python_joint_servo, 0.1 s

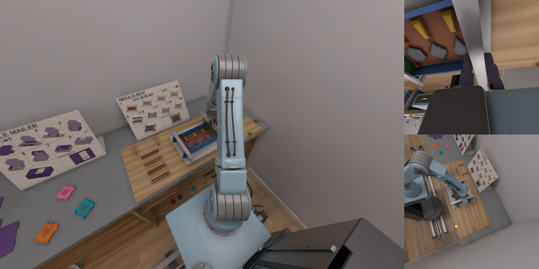R joints 32 42 2 104 -13 41 -39, 505 -258 117, 0 1 -100, 1 -100 -1, 21. Torso joints 523. Base. Head -33 49. Camera 5 142 747, 55 -36 -76, -55 -84 0
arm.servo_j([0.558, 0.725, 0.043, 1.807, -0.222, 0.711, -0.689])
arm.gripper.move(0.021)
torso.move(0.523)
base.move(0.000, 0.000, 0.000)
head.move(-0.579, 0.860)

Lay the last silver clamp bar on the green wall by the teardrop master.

arm.servo_j([0.562, 0.741, 0.038, 1.810, -0.211, 0.678, -0.675])
arm.gripper.move(0.012)
head.move(-0.578, 0.860)
